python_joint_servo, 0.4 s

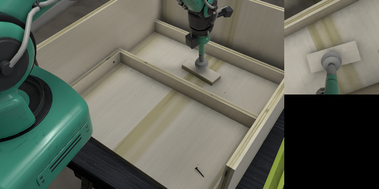R joints 9 66 32 36 4 30 -164, 680 -92 67, 28 -1 -96, -45 -88 -12, 40. Torso joints 824. Camera -93 -325 737, 59 36 -72, 50 -86 -1
arm.servo_j([0.162, 1.144, 0.554, 0.630, 0.064, 0.527, -2.868])
arm.gripper.move(0.040)
torso.move(0.824)

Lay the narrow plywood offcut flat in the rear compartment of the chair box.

arm.servo_j([0.149, 0.626, 0.874, 1.013, 0.013, 0.141, -2.810])
